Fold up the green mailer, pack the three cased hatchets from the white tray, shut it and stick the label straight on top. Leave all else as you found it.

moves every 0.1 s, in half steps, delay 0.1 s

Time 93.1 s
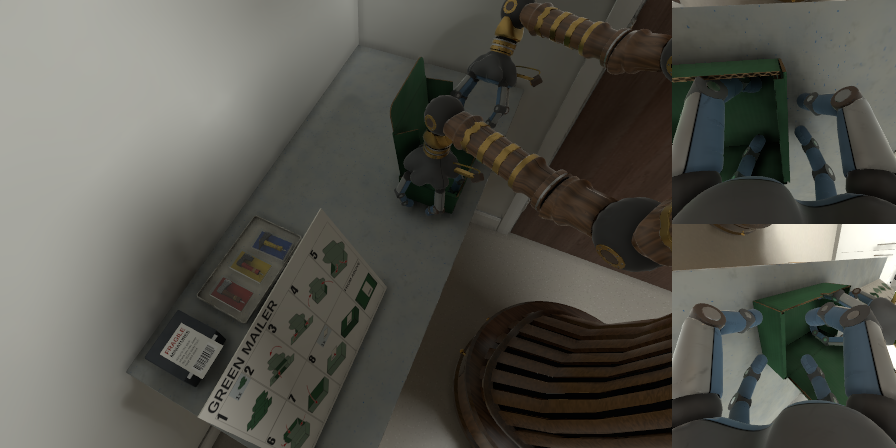C560 R578722456467574441413452489089t500446679i554500678m500554679r446500679e655640413 L543739406496600493527495404084t500539679i563509680m495435680r462500678e601646326

Li496494502m505502501
Li494493502m506504501
Li492492502m507506501
Li491490501m508508501
Li489489501m509510500
Li487488500m509512500
Li485486500m510514500
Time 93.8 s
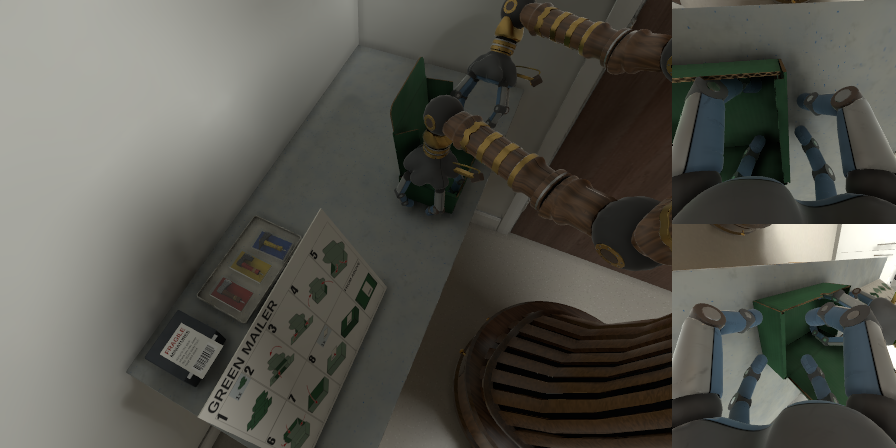C560 R578722456467574441413452489089t500446679i554500678m500554679r446500679e655640413 L543739406496600493527494404084t500539679i562509680m495435680r462500678e601646326

Li483486500m510514500
Li482485499m509512500
Li481484498m508510499
Li482486498m506507500
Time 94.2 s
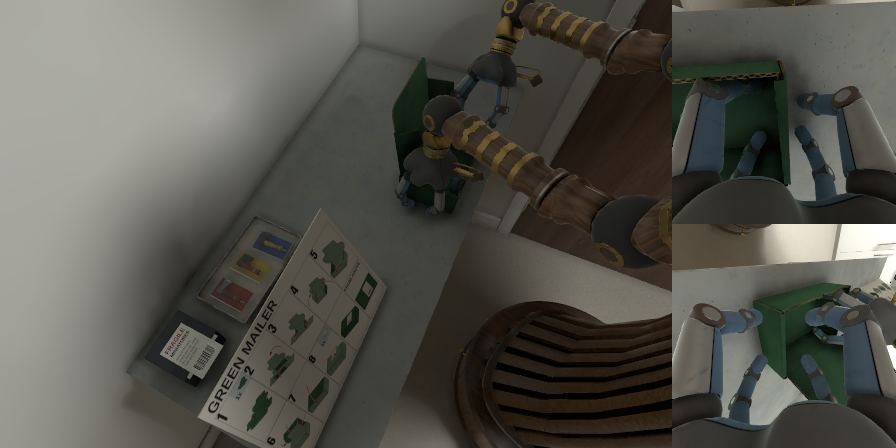C560 R578722456467574442413452489089t500446679i554500678m500554679r446500679e655640413 L543739406497600492527493404073t500539679i558506680m501446679r462500678e601645327

Li486487499
Lm502501502
Li497493501m501497503
Rm499499500 Li502494502m501494504
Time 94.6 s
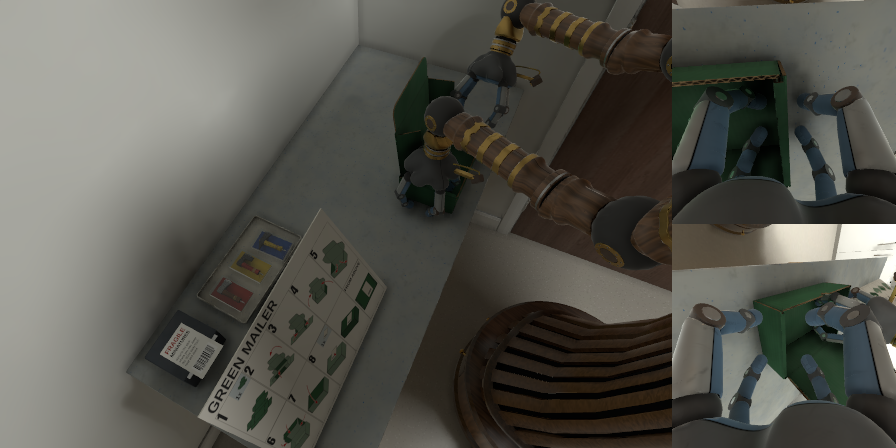C560 R578722456467574442413452489089t500446679i554500678m500554679r446500679e655640413 L543740406495600492527494404064t500539679i541495676m507455676r462500678e601646326

Li507495503m500491504
Li510496504m499488505
Li513501505m498486505
Li516502505m496484506
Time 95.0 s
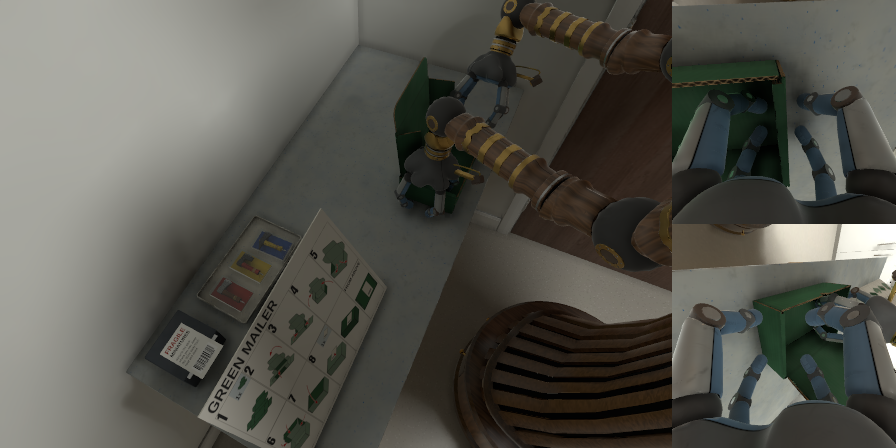C560 R578722456467574441413452489088t500446679i554500678m499553679r446500679e655640413 L543740405494599491527493404063t500539679i539492675m508456676r462500678e601646326

Rm500501500 Li519504506m495482506
Li522505506m494480506
Li524506506m492477507
Rm501500500 Li527507506m491475507
Li529508506m490473507
Li530506506m489471507
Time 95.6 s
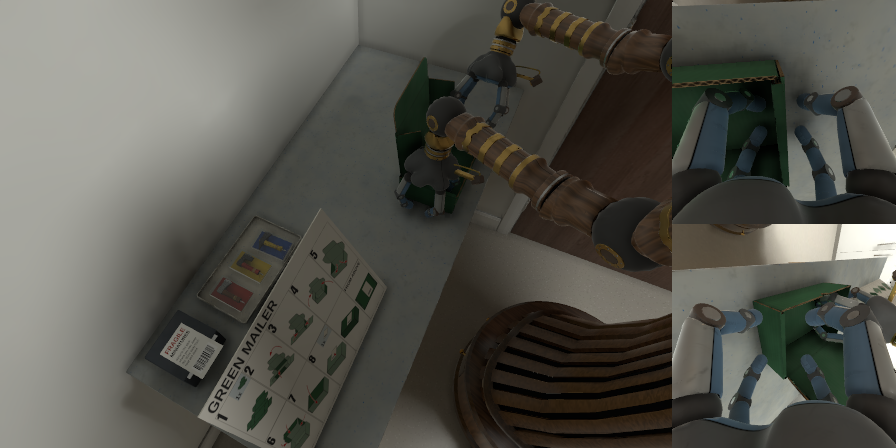C560 R578722456467574441413452489088t500446679i554500678m500554679r446500679e655640413 L543740405494599491527493404063t500539679i542493676m508456676r462500678e601646326

Li531506506m488469506
Li531507506m486467506
Li530508506m486467505
Li529509506m485468505
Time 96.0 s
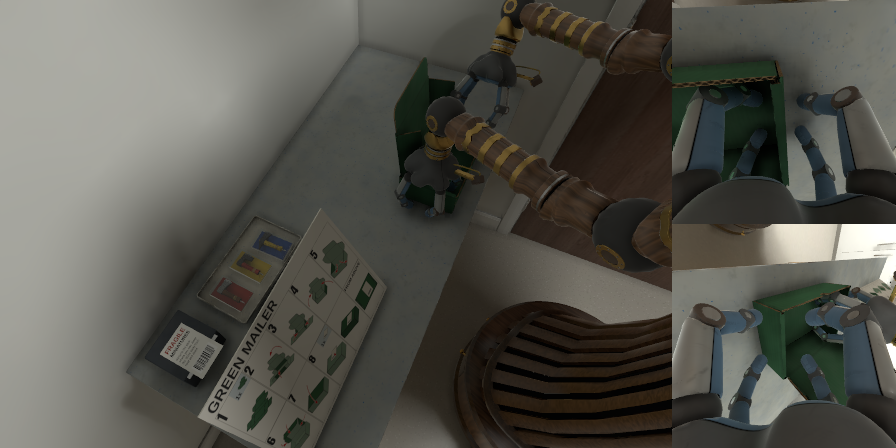C560 R578722456467574441413452489088t500446679i554500678m500554679r446500679e655640413 L543739405494600492527494404071t500539679i551496677m502448678r462500678e601646325

Li528510505m486470504
Li526509505
hold
Li523507504
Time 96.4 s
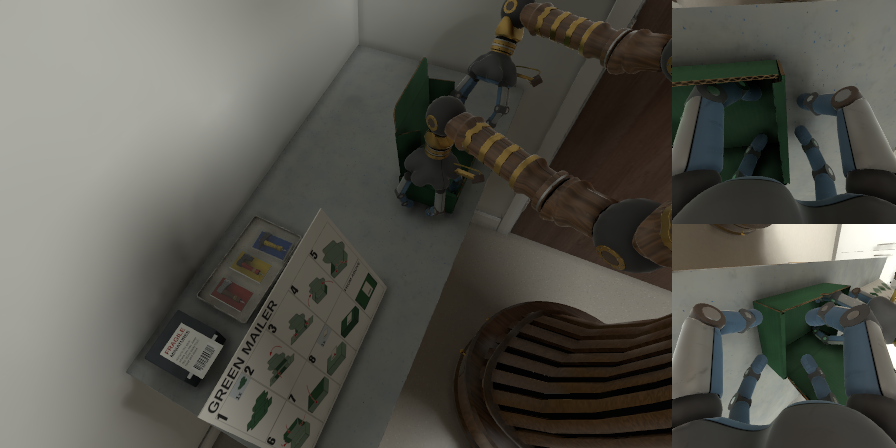C560 R578722456467574441413452489088t500446679i554500678m500554679r446500679e655640413 L543739406494600493526495404080t500539679i557501679m493439680r462500678e601646325

Li521506504m494481502
Li518505504m499485502
Li516503504m501489502
Li514502504m503492502
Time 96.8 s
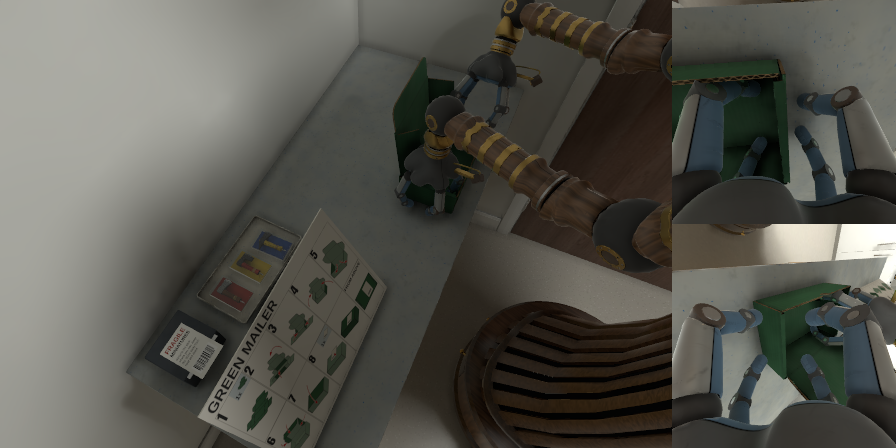C560 R578722456467574441413452489088t500446679i554500678m500554679r446500679e655640413 L543739406495600493527495404086t500539679i560504679m490434680r462500678e601646325

Li511501504m504495503
Li509500504m506498502
Li508499504m507500502
Li506498504m508502502
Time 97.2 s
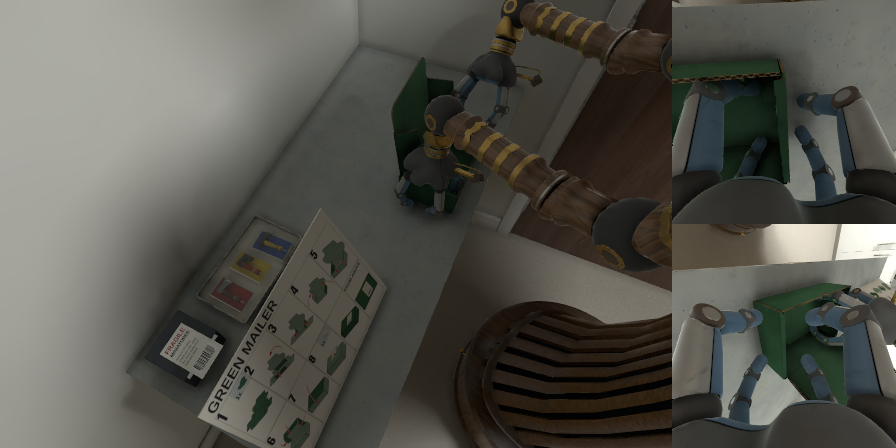C560 R578722456467574441413452489088t500446679i554500678m500554679r446500679e655640413 L543739406495600493527495404085t500539679i561505680m491434680r462500678e601646326

Li504497504m510505502
Li502497504m511507501
Li501496503m512509501
Li499495503m513511500
Li498494503m515513500
Li496493502m514514499
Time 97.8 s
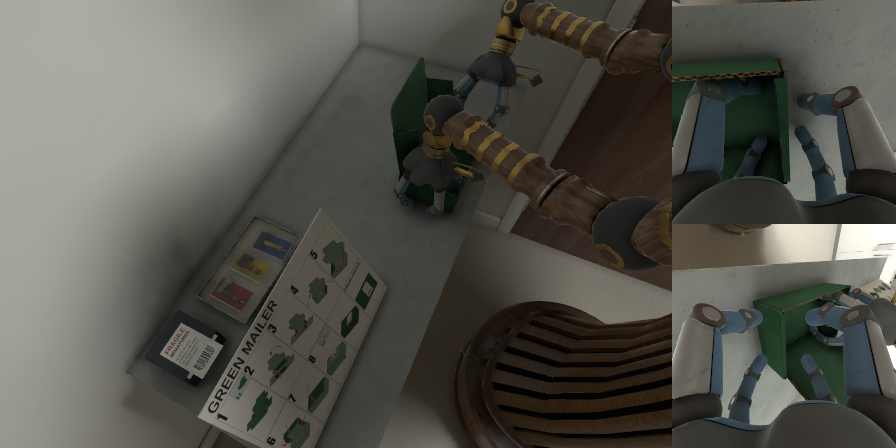C560 R578722456467574441413452489088t500446679i554500678m500554679r446500679e655640413 L543739406496600493527494404083t500539679i561506680m492436680r462500678e601646326

Li495492502m512512499
Li494491502
Li493491502m507506499
Li492490501m504504499
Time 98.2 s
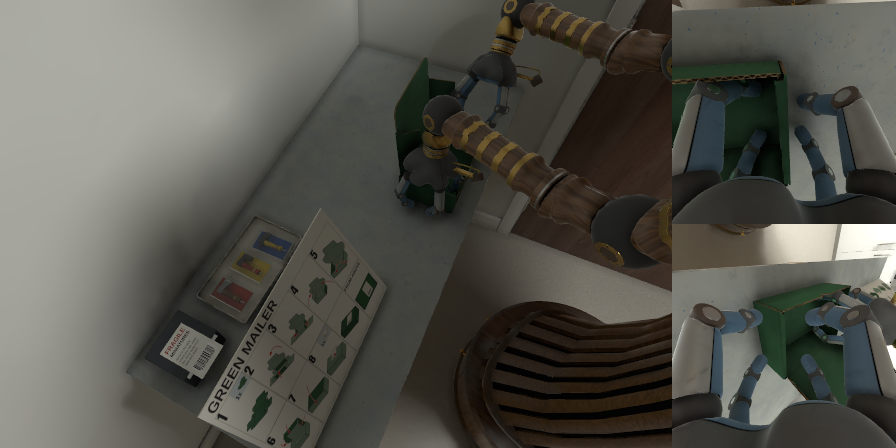C560 R578722456467574441413452489088t500446679i554500678m500554679r446500679e655640413 L543739406497600492527493404070t500539679i559504680m504449679r462500678e601645327

Rm499500500 Li491490501m503502499
Li491490501m502500500
Li490490501m501498501
Li489489501
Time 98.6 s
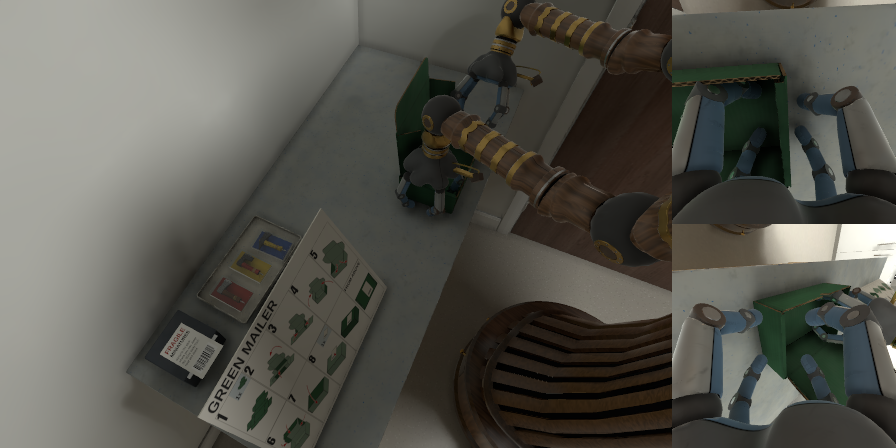C560 R578722456466574442413452489088t500446679i554500678m500554679r446500679e655640413 L544739406498600491526492404068t500539679i557502679m505451677r462500678e601645328

Lm500496502
Li488489501m499495502
Li487489501m498494502
Li486489500m497493502
Li485489500m496492503
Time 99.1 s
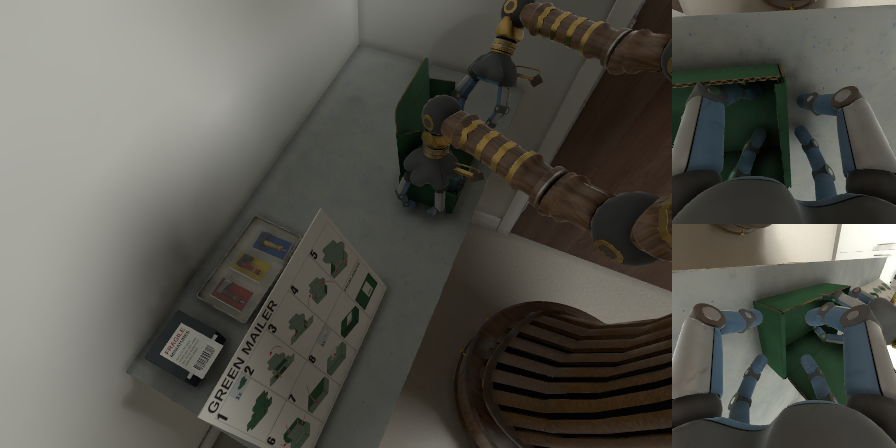C560 R578722456467574442413452489088t500446679i554500678m500554679r446500679e655640413 L544739405499600491526492404069t500539679i556501679m505451677r462500678e601645328

Li485489500m496492503
Li485489500m495491503
Li484489499m494490503
Lm494489503
Li485489499m493488504
Lm492487504
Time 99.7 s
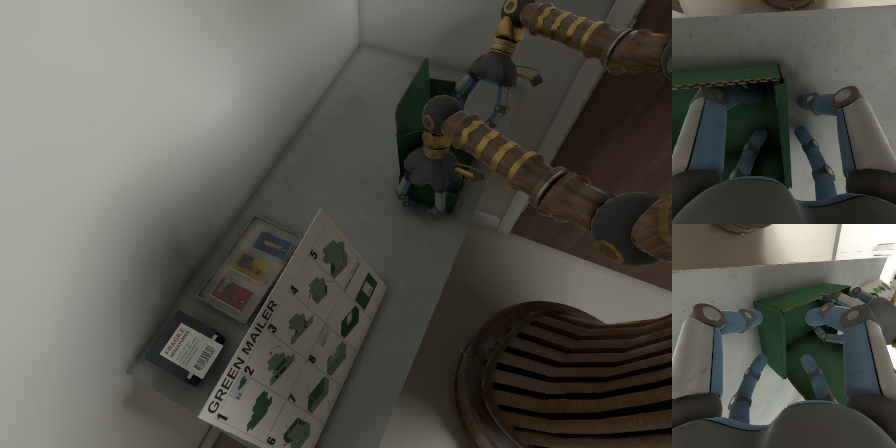C560 R578722456466574442413452489088t500446679i554500678m500554679r446500679e655640413 L544739405498600491526492404069t500539679i550498679m504450677r462500678e601645327

Li494494500m491485504
Li499495501m490484505
Rm501500500 Li504496502m489483505
Li507497503m489482506
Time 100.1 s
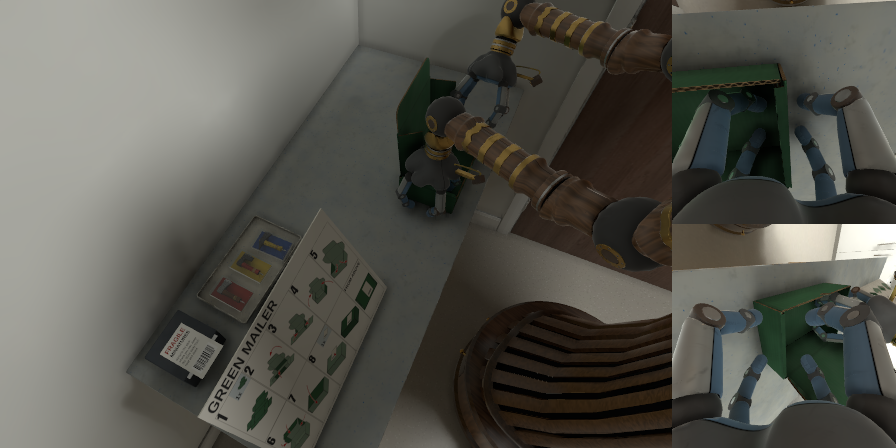C560 R578722456467574442413452489088t500446679i554500678m500554679r446500679e655640413 L544740406495600492526494404068t500539679i539492677m505451676r462500678e601646326

Li510499503m488481506
Li513500504m487479506
Rm499500500 Li516502504m486478506
Li518503504m485477506
Li520504505m484476507
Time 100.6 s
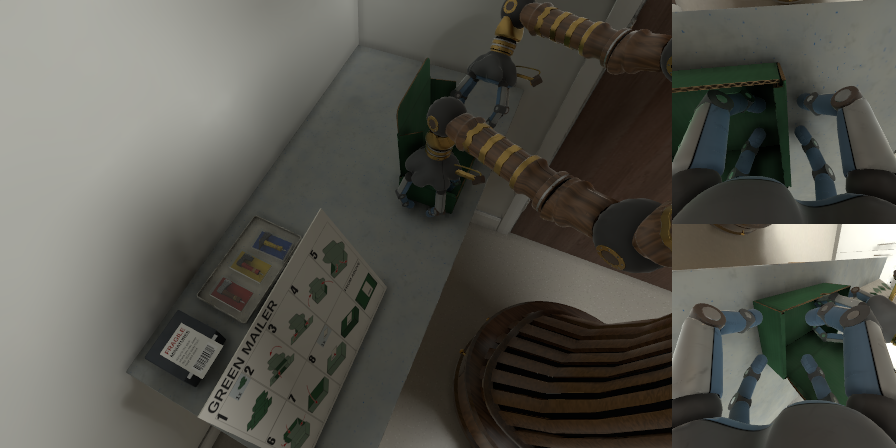C560 R578722456467574441413452489088t500446679i554500678m500554679r446500679e655640413 L543740405494600492526494404068t500539679i540492676m506451676r462500678e601646325

Li522505505m483475506
Li522505505m483475506
Li521506505m485475505
Li521507504
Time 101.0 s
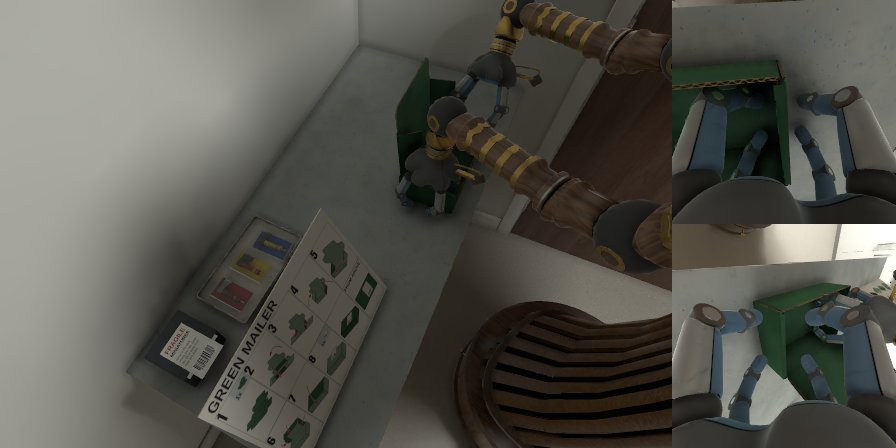C560 R578722456467574441413452489088t500446679i554500678m500554679r446500679e655640413 L543739406493600493526495404072t500539679i548495677m498447678r462500678e602646325

Li520508504m490477504
Li520509504m491479503
Lm492481503
Li518507504m498483503
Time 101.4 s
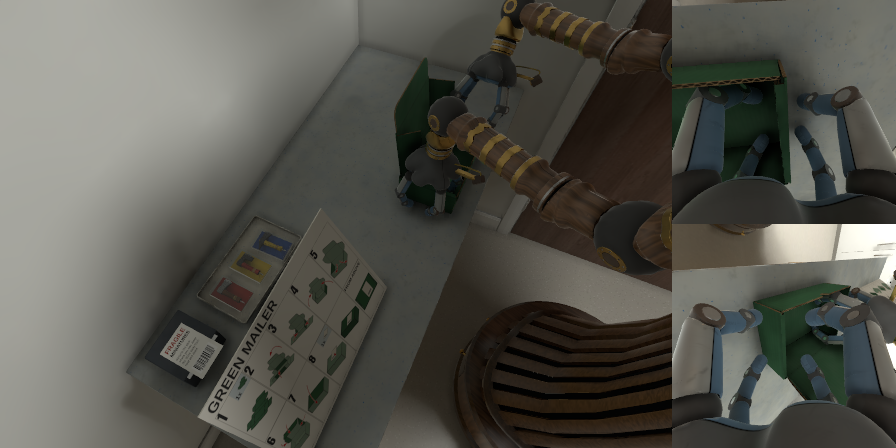C560 R578722456467574441413452489088t500446679i554500678m500554679r446500679e655640413 L543739406493600493526496404079t500539679i552499678m490440680r462500678e602646325

Li517507504m501486503
Li517506505m504489503
Li516505505m506492503
Li515504505m507494503
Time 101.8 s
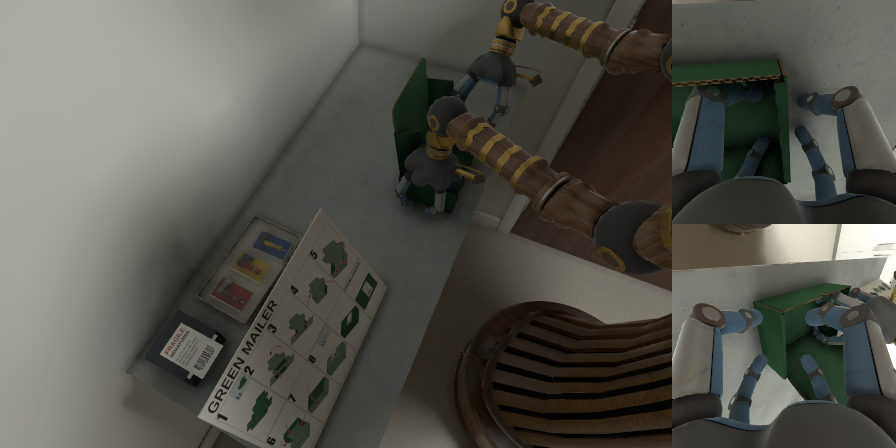C560 R578722456467574441413452489088t500446679i554500678m500554679r446500679e655640413 L542739406493600493527496404082t500539679i554502678m488437680r462500678e602646325

Lm509496502
Li514503505m510497502
Li513502505m511499502
Lm513501502
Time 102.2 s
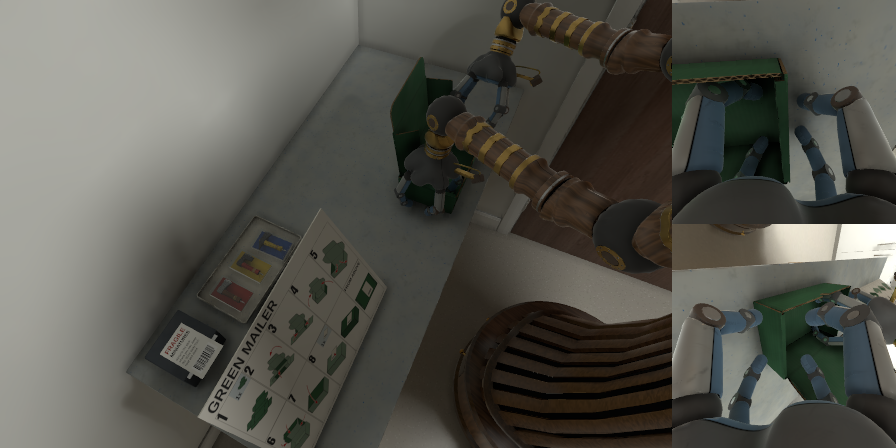C560 R578722456467574441413452489088t500446679i554500678m500554679r446500679e655640413 L542739406493600493527495404082t500539679i555502678m489437680r462500678e602646325

Li512501505m514502501
Lm515504501
Li511500505m516506501
Li510500505m515506500
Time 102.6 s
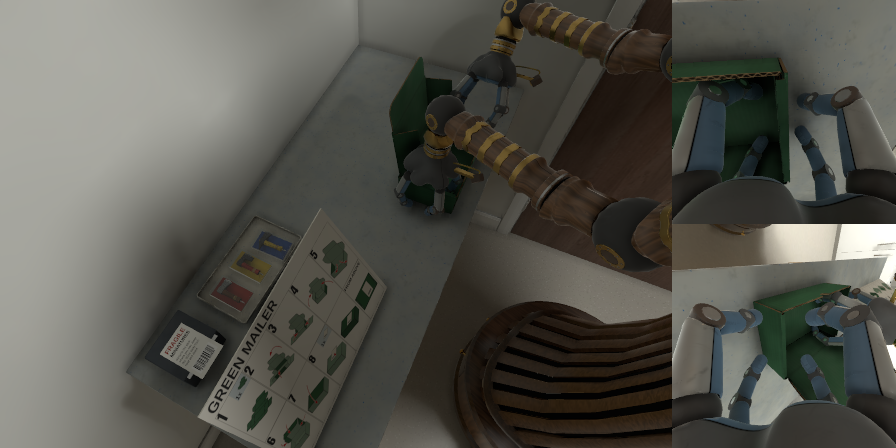C560 R578722456467574441413452489088t500446679i554500678m500554679r446500679e655640413 L542739406494600493528495404081t500539679i555502679m492438680r462500678e601646326

Li510499504m513507500
Li510499504m513507499
Li510499504m511507500
Li510498504
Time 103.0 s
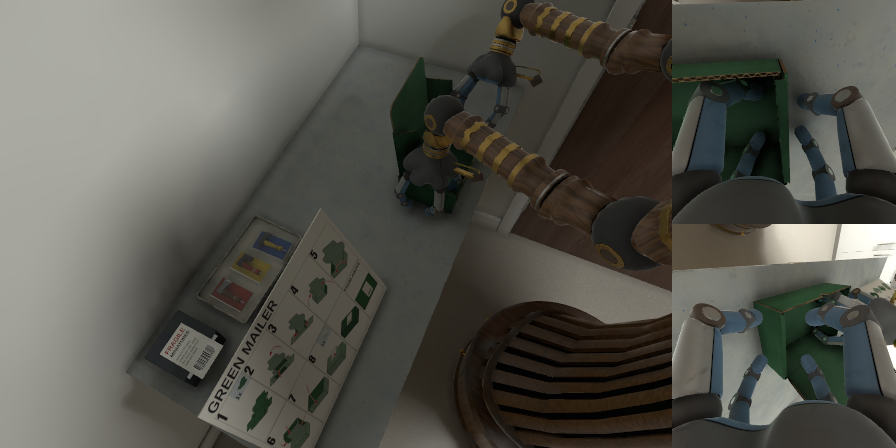C560 R578722456467574441413452489088t500446679i554500678m500554679r446500679e655640413 L543739406495600493528494404075t500539679i554502679m502444679r462500678e601645326

Li510498504m506505500
Li509498504
hold
Lm503501501
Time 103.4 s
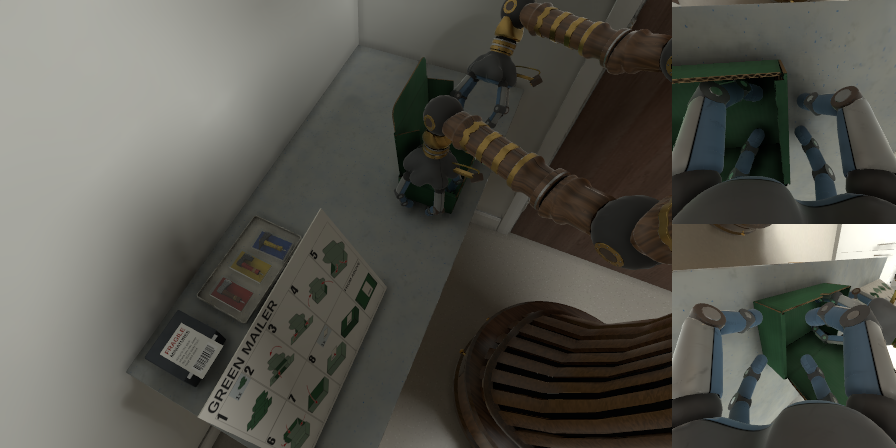C560 R578722456467574441413452489088t500446679i554500678m500554679r446500679e655640413 L543739406496600492527494404072t500539679i553501679m506447678r462500678e601645326

Li509498505
Lm501499501
hold
Lm500498501
R510490510513498496500e501508484 Lm499497502
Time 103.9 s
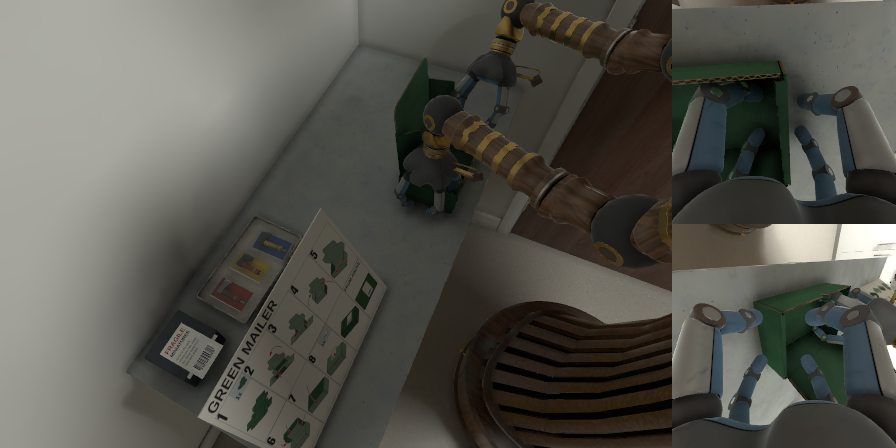C560 R578722456467574441413452489088t500446679i554500678m500554679r446500679e655640413 L543739406496600492527493404070t500539679i553500679m507449678r462500678e601645327

R528474528530496493500 Lm498497502
R538464541540496488500 Lm497496502
R529462556544500487500
R506464565542504488500 Lm496495502
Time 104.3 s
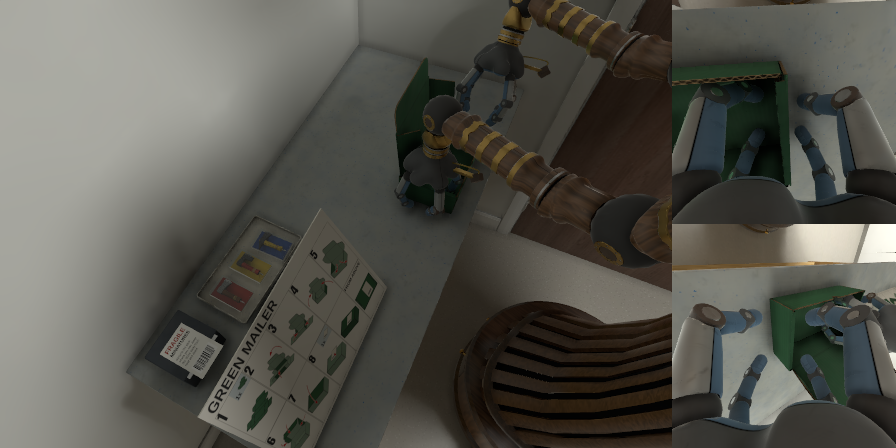C560 R583718462472585456411459479088t500446679i554500678m500554679r446500679e659644406 L543739406497600492527493404071t500539679i552500679m506448678r462500678e601645327

R475474560531504491500 Lm495495502
R451484541518502496500 Li511499504m494495502
R445486510 Lm493495502
R453488476503500503500 Li512499504m492494503
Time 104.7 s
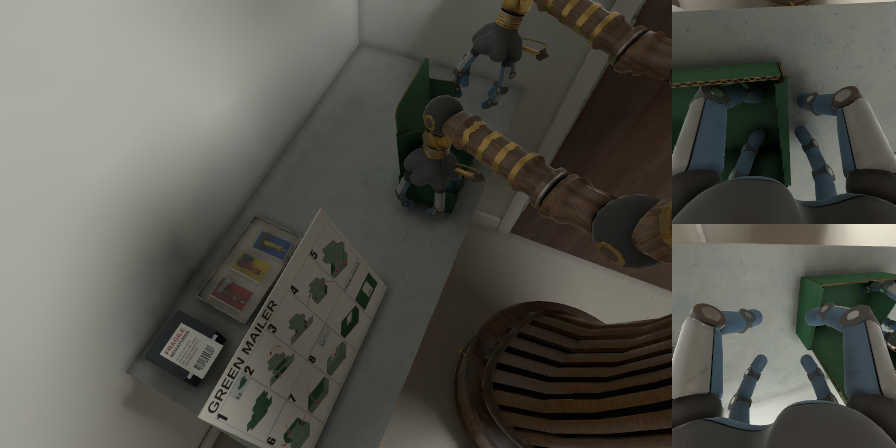C560 R580712475476594478409470473088t500446679i554500678m500554679r446500679e657643407 L543739406497600492527493404071t500539679i551499679m505448678r462500678e601645327

R463490449503502508500
R470496437503506514500 Lm491493503
R467506437506508523500 Lm490492503
R460514444510508527500 Lm489492503
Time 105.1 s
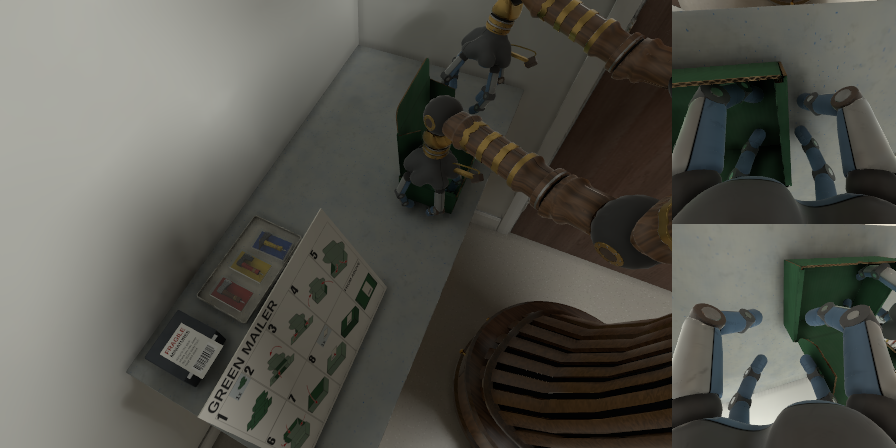C560 R570710465468593481410464475087t500446679i554500678m499553679r446500679e661647397 L543739406496600492526493404071t500539679i552500678m505448678r462500678e601645326

R449520458514508528500m502502500 Li513499505m488492504
R440522475517510528500 Lm487491504
R438522489520510525500m502503501 Li514500505
R446520497520508520500 Lm486490503
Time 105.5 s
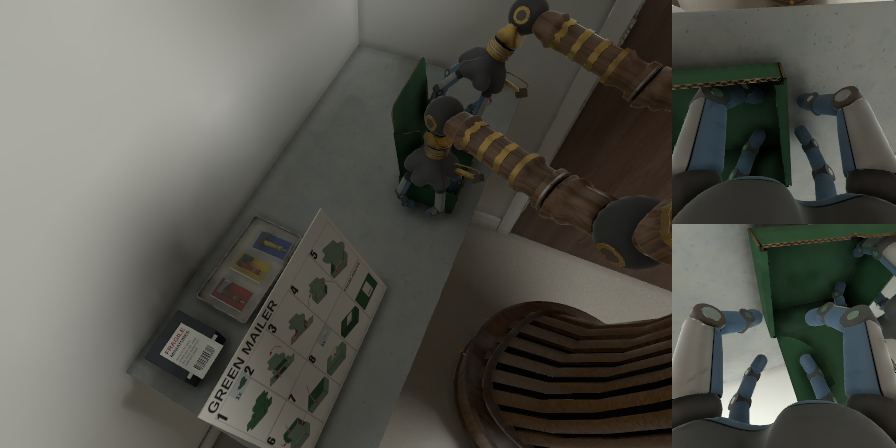C560 R559714458449586494417449476086t500446679i554500678m500552678r446500679e667651387 L543739406496600492526494404071t500539679i551499679m504448678r462500678e601645326

R469512500511506511500m500504501 Lm485490503
R497506503500500500500m499505501 Li515500504m488490502
R531502508483492486500m497506501
R559500514469488475500 Li516501504m494492502
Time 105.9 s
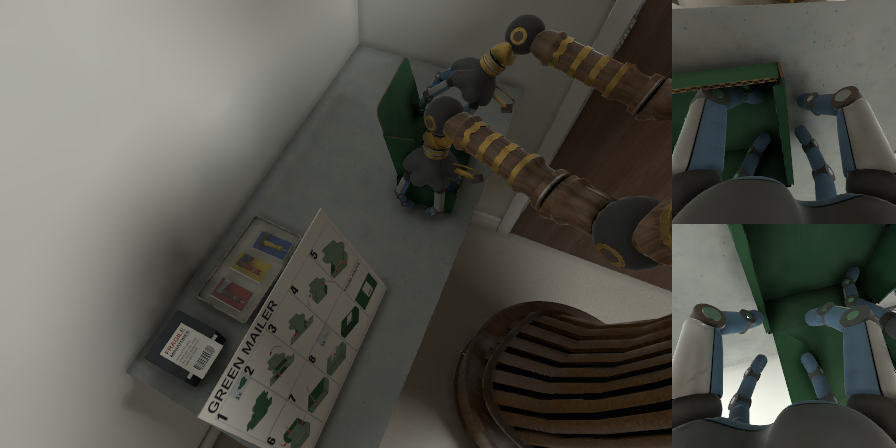C560 R553716458444583500420446474085t500447678i554500678m503552678r446500679e668651386 L543739406496600493527494404074t500539679i551499679m493445679r462500678e601645326

R569498518463486472500m497503501 Lm495492502
R567502518460484475500 Lm496492503
R558514518457482483500 Li517502505m497492503
R548524517458484489500m500498500 Lm498492503
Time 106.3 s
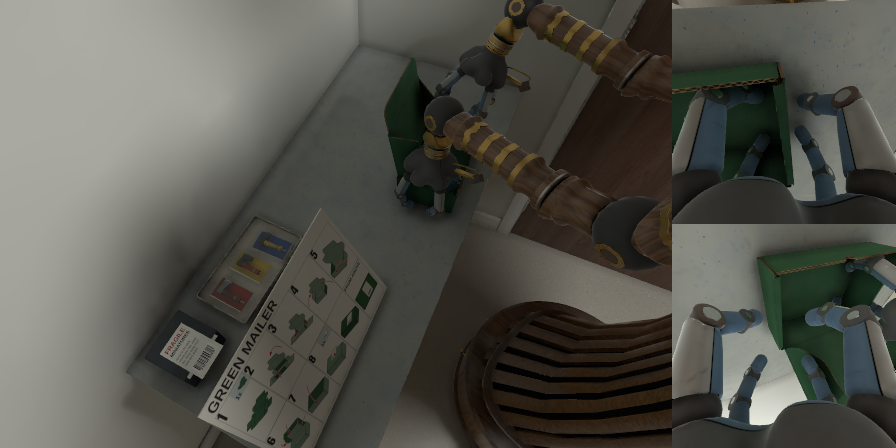C560 R567716460460588474414454478091t500446679i554500678m499557679r446500679e661647398 L543739406495600492527494404074t500539679i551499678m492445678r462500678e601645326

R538522513462486493500m501497499 Lm499492503
R530520510467488496500 Li518502504m500492503
R524522507475492497500 Lm501492503
R514528500486496497500 Lm501492503
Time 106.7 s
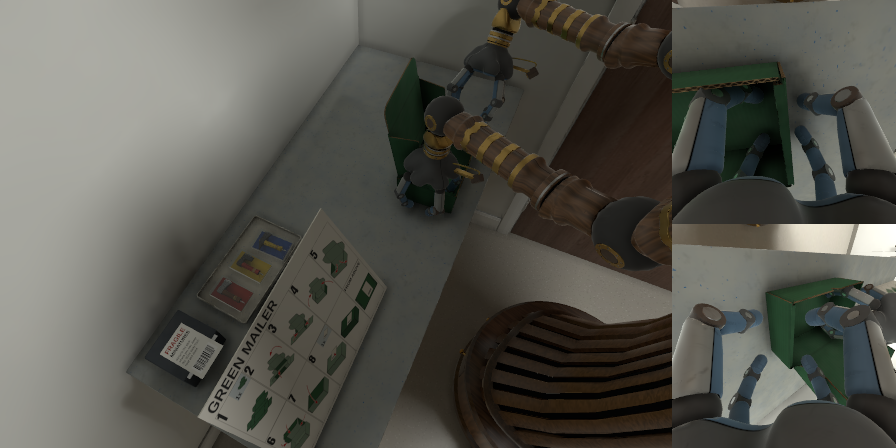C560 R577721463468578445414452482089t500446679i554500678m500555679r446500679e653637417 L543739406495600492527494404073t500539679i551499678m493446679r462500678e601646326

R506536497496498499500 Li518502505m502492503
R497538494 Li518502505m503492503
R497532494 Lm504492503
R499520496 Lm505492503
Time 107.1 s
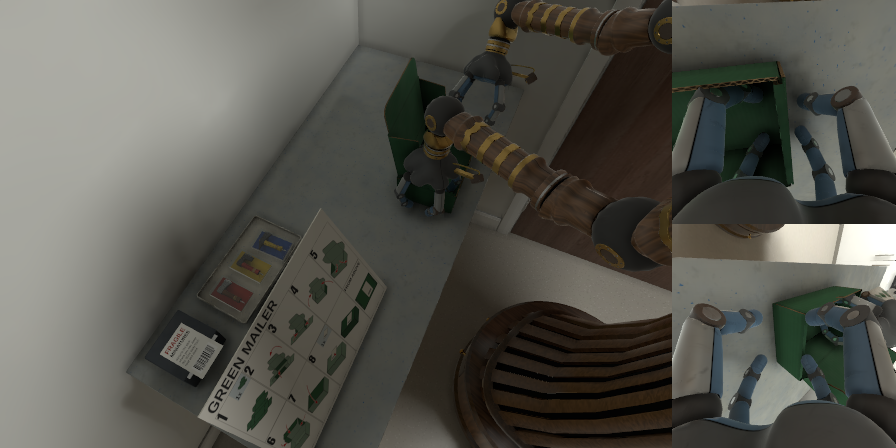C560 R578728462470573439414451484089t500446679i554500678m501555678r446500679e649631426 L543739406495600492527494404073t500539679i552500678m494446679r462500678e601646326

Rm496498501 Lm506492503
Ri498498501m495497501 Li519503505
Rm494496501 Lm507492503
Ri497497501m493495501 Lm508492503
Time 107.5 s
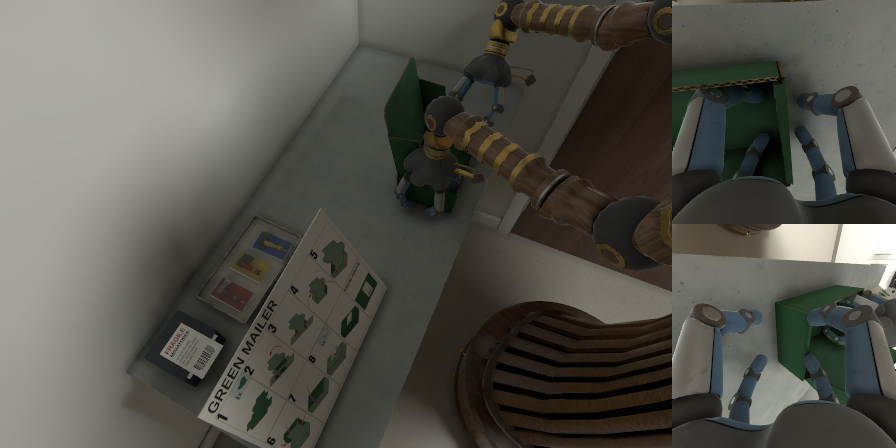C560 R579729463469572439415450485091t500446679i555502679m504556678r446500679e648629428 L542739406495600492528494404074t500539679i552500678m494445679r462500678e601645326

Rm492495501 Lm509492503
Ri497497501m491495501 Lm510492503
Ri497497500 Lm511492503
Ri497496500m490495500 Li518503506m512493503
Rm490494500 Lm512493503
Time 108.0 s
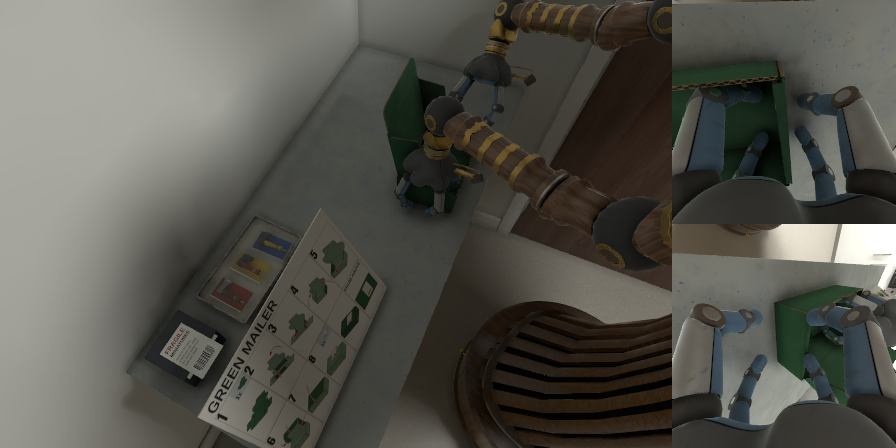C560 R579729463468572438415450485090t500446679i555501679m503555679r446500679e648628428 L542739405494600492528494404074t500539679i553500678m496445679r462500678e601645326

Ri497496500m489494500 Lm513493502
Li517503505m513493502
R497516492504500493500i497496500m489494500
Rm488494500 Li517503505
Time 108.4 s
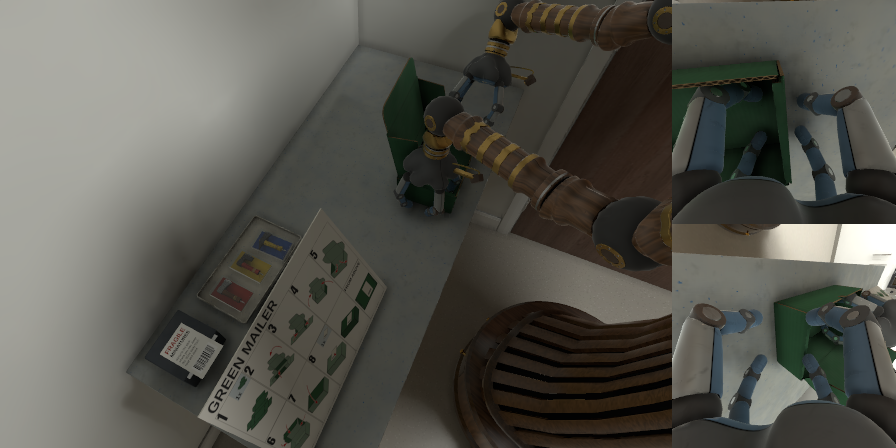C560 R578729463468572438415449485089t500446679i554501679m503555679r446500679e648628428 L542739405495600493528494404075t500539679i553500679m500445680r462500678e601645326

Li516503505m508494501
Rm487494500 Lm506495501
hold
Ri497497500m486494499 Lm504497501
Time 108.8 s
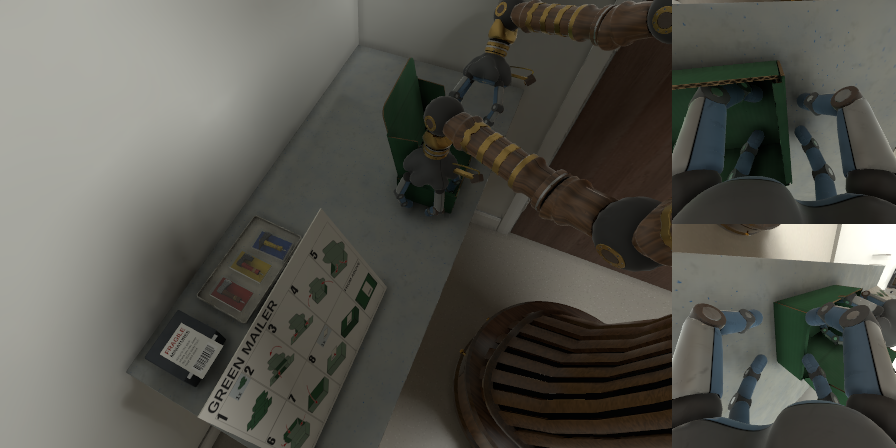C560 R578729463468572438415449485089t500446679i554500679m503554679r446500679e648628428 L542739406495600493528494404076t500539679i553500679m505443679r462500678e601645326

hold
Rm485494499
Lm502499501
Rm485494499 Lm501499501
Li518503504m500500502
Rm484494499 Lm499500502
Li519503504m498501502
Rm484493499 Lm497501502
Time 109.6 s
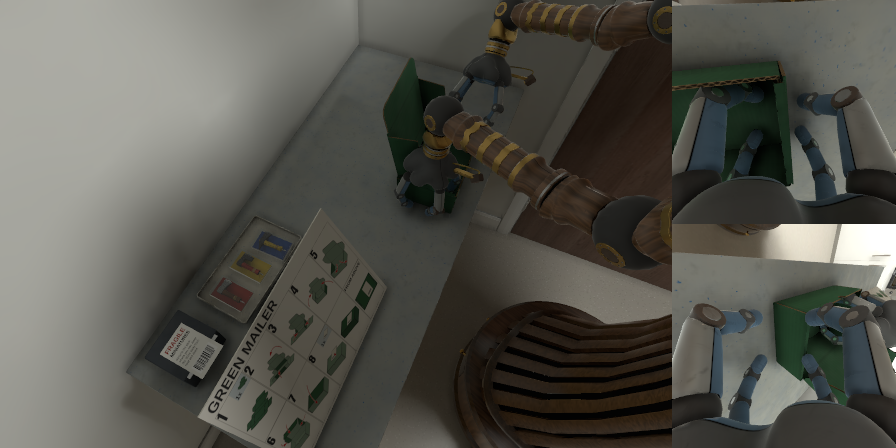C560 R578729463468572438415449484089t500446679i553500679m502554679r446500679e648628428 L543739406495600493528494404076t500539679i552501679m507443679r462500678e601645326

Rm483493499
Ri498496500 Lm496501502
Lm495502502
Li520502504m494502501
Rm483493499 Lm493502501
Rm482493498 Li520501504
Lm492503501
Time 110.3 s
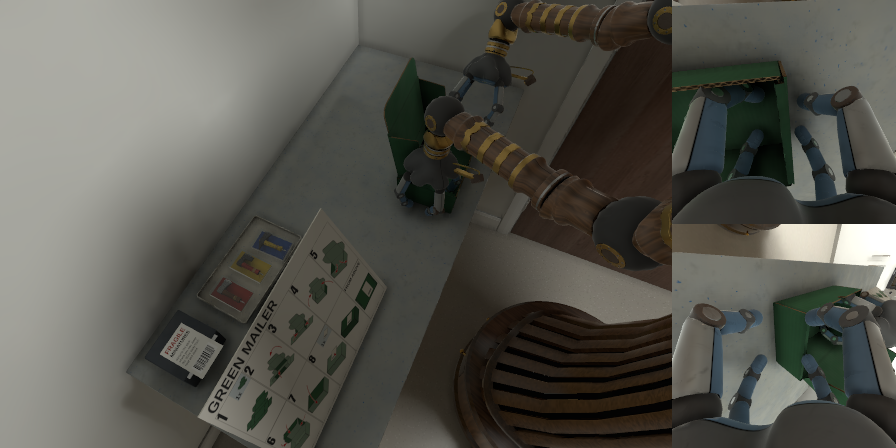C560 R578729463468572438415449484088t500446679i553500679m501554679r446500679e648628428 L543739406495600493527495404075t500539679i551501678m506444679r462500678e601645326

Li521501504m491503501
Li522501505m490504502
Rm484493499 Lm489504502
Ri499497500 Li522500505m488504502
Li523500504
Rm485493499 Lm487504501
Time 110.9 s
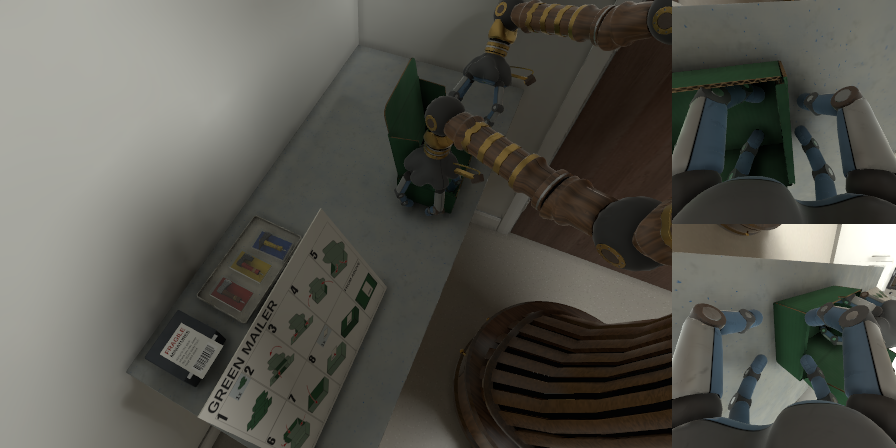C560 R578729463468572438415449484088t500446679i553500679m499554679r446500679e648628428 L543739406495600493526495404074t500539679i551501678m505445679r462500678e601645326

Lm488503501
Li524500504
Lm491500501
Ri499497500 Li524500505m494499501
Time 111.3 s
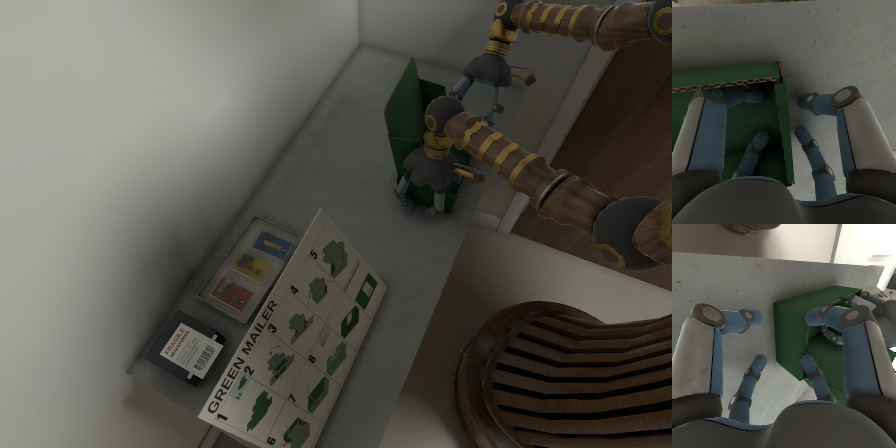C560 R578729463468572438415449484088t500446679i553500679m499554679r446500679e648629428 L543739406495600493527494404070t500539679i551500678m496449679r462500678e601645326

hold
Rm485494499 Li524501505m496497501
hold
Lm502496501
Ri500497500m486494499 Li525502505m504496502
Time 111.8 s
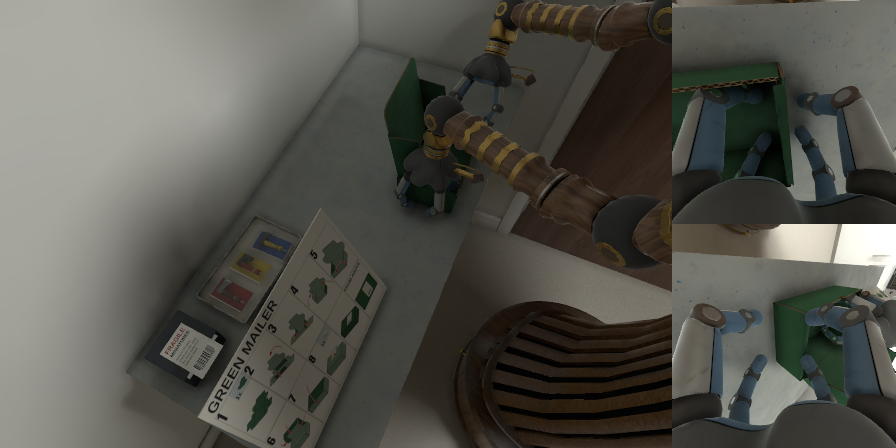C560 R578729463468572438415449484088t500446679i553500679m499554679r446500679e648629428 L543739405495600492527493404070t500539679i552499678m491449678r462500678e601645327

Lm505495502
Li524503505m506495502
Rm486494500 Lm506494502
Lm504494502
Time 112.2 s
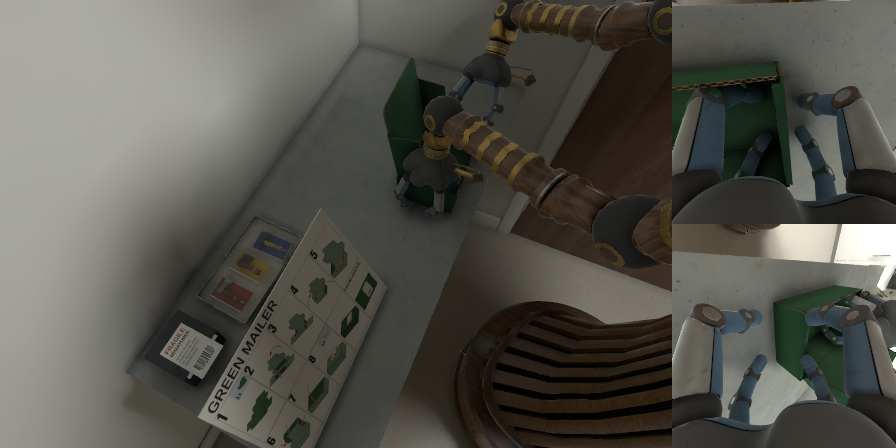C560 R578729463468572438415449484088t500446679i554500678m500554678r446500679e648628428 L542739405495600492527493404071t500539679i553499678m493448678r462500678e601645327

Ri500498501 Li523504505m505493502
Lm506493502
hold
Li522505505m507492502
Lm508492502
Rm486494499 Lm509491502
Li521505506m510491502
